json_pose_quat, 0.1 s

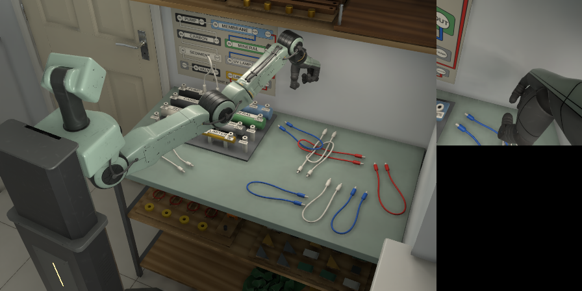R 856 -311 224, -5 2 -100, 95 -30 -6, 13, tips 22 33 129, 23 79 131, 8 52 90, -13 48 80. Base. Camera -627 -809 1249, 65 39 -65, 48 -88 -4
{"arm": {"position": [0.856, -0.311, 0.224], "rotation": [0.023, -0.806, -0.592, 0.017], "gripper": 0.013, "thumb": [0.022, 0.033, 0.129], "index": [0.023, 0.079, 0.131], "middle": [0.008, 0.052, 0.090], "ring": [-0.013, 0.048, 0.080]}, "base": [0.000, 0.000, 0.000]}

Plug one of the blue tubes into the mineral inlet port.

{"arm": {"position": [0.856, -0.311, 0.223]}}
